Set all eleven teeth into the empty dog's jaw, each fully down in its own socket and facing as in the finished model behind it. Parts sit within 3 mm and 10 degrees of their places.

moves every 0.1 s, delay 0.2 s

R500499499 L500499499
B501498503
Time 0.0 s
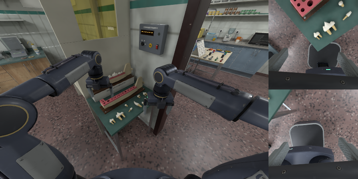C538 R528600324500600500600500500110e573538260 L450594350500600500600500500110e428540275

B504492512
B508483524
B512474536
B516467546
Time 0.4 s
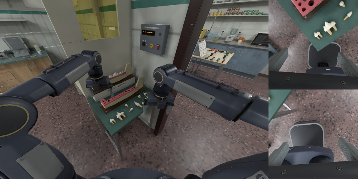C538 R528599324500600500600500500110e574538260 L450594350500600500600500500110e429540275

B520460557
B523455564
B526450572
B529445579
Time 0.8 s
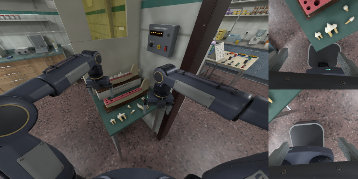C538 R528599324500600500600500500110e573538260 L450594350500600500600500500110e429541275

B530443582
B530443583
B530443583
B530444582
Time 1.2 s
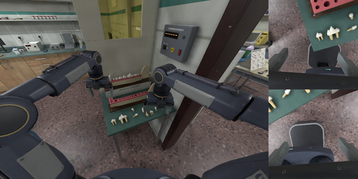C538 R528599324500600500600500500110e573538260 L450594350500600500600500500110e428541275

R500500499 B528447577
B525452570
B522457562
B519463553
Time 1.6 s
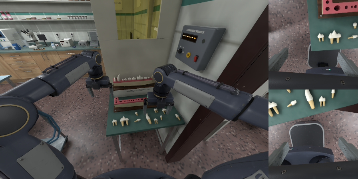C538 R528600324500600500600500500110e573538260 L450594350500600500600500500110e428540275

B515470542
B510479530
B506487519
hold
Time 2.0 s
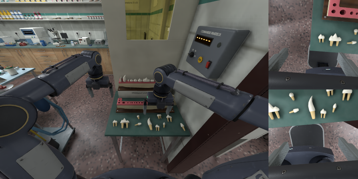C538 R528600323500600500600500500110e573538259 L450594350500600500600500500110e428540275

hold
hold
hold
hold
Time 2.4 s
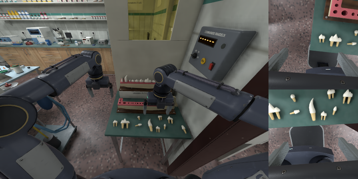C538 R528600323500600500600500500110e573538260 L450594350500600500600500500110e428540275

R500499499 L500499499
R500495499e500496500 L500495499e500496500
R500489499e500489500 L500489499e500490500
R500482499e500482500 L500482499e500482500
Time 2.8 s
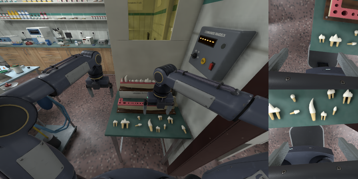C538 R528599323500600500600500500110e573538260 L450594350500600500600500500110e428540275

R500477499e500479500 L500477499e500479501
R500472499e500477500 L500471499e501477501
R500473499e500478500 L500473499e501478501
R500475499e500478500 L501475499e500478501
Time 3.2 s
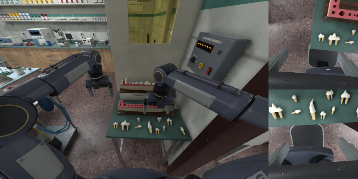C538 R528598324500600500600500500110e573538260 L450593350500600500600500500110e428540275

R500478499e500479501 L500478498e500479501
R500479499e500479501 L500478499e500479500
R500478499e500479500 L500478499e500479500
R500479498e500478500 L500479499e500478501
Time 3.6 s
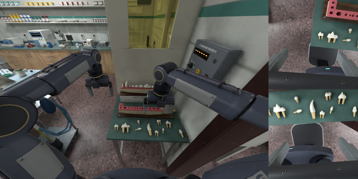C538 R528598324500600500600500500110e573538260 L450592350500600500600500500110e428540275

R500478498e500478500 L500478499e500478500
R500478499e500478500 L500478499e500478500
R500478499e500478501 L501478499e500478500
R500478499e500478501 L500478499e500478500
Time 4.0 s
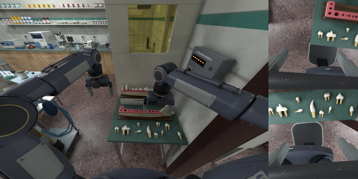C538 R528598323500600500600500500110e573538260 L450592350500600500600500500110e428540275

R501478499e500478500 L500478499e500478500
R500479499e499478500 L500479498e500478500
R500483499e499478500 L501483498e500478500
R500490499e500484501 L500489499e500484500
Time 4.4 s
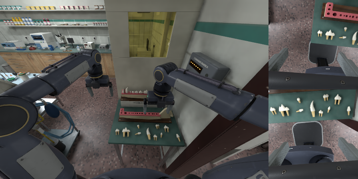C538 R528598324500600500600500500110e573538260 L450592350500600500600500500110e428540275

L500495499
hold
hold
R500498498
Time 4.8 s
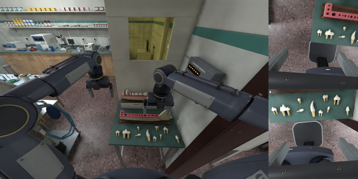C538 R528600324500600500600500500110e573538260 L450594350500600500600500500110e428540275

hold
R499503500500500500460
R496515505500499500460
R494529511501497500460
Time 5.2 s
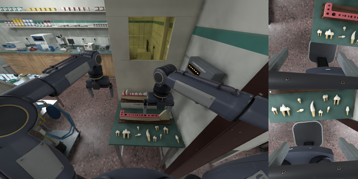C538 R528600324500600500600500500110e573538260 L450594350500600500600500500110e428540275

R491541515501496500500
R489547518501496500500
R488550519501496500460
R489551519502496501460
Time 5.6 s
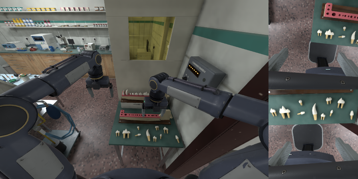C538 R524616330500600500600500505083e569538268 L450594350500600500600500500110e428540275

R489551519502496501463
R488550519502496500500
R488551519502495500500
R489550519502495500500
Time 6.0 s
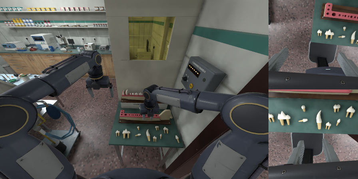C538 R519637338500600502599500510032e563542283 L450594350500600500600500500110e428540275

R489551519502496501500
R488550519502496501500
R488551520502496500500
R488551520501496500500
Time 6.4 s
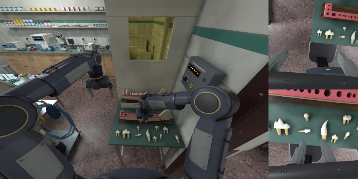C538 R514658346499600503599500517032e555550298 L450594350500600500600500500110e428540275

R488551520501496500500
R490547518502496501500
R492537514502496501500
R495525509
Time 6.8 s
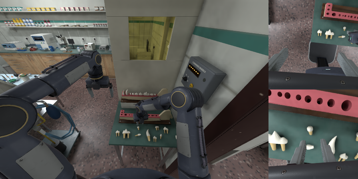C538 R510679354499600504597500522032e546563312 L450594350500600500600500500110e429540274

R497511505
hold
hold
hold
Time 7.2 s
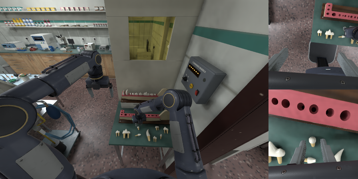C538 R508686357499600505597500524032e544568316 L450594350500600500600500500110e428540274

R501499499
hold
R501498498
R501498498
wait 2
R499512501
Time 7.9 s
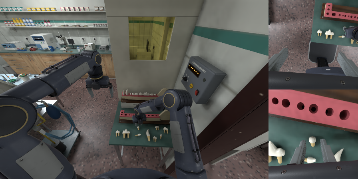C538 R508686356499600505597500524032e544568316 L450594350500600500600500500110e428540274

R498523502
R498527502
R499521501
R500512500
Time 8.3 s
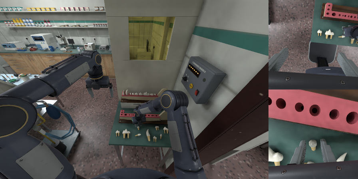C538 R508693357499600505597500524032e542573319 L450594350500600500600500500110e429540274

hold
hold
R500499499500500500482
hold
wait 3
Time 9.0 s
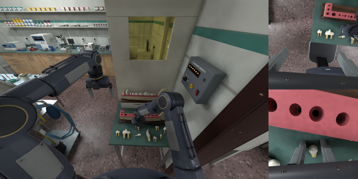C538 R507696357499600505597500524032e540575320 L450594350500600500600500500110e428540274

hold
hold
R501499499
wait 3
R501486499501500500500
R503473499503500500500
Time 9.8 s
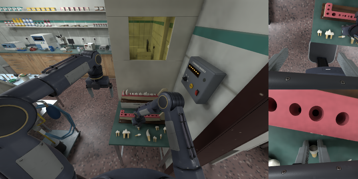C538 R507696357499600505597500524018e541575320 L450594350500600500600500500110e428540274

R510467501510500501500
R518471504516501502500
R521479506518502503500
R522485507519502503500
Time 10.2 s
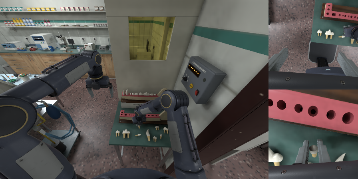C538 R510687358498599514597499524018e542564313 L450594350500600500600500500110e428540274

R522488507519502503500
R522488506520502503500
R521487505519502503500
R521486506520502503500
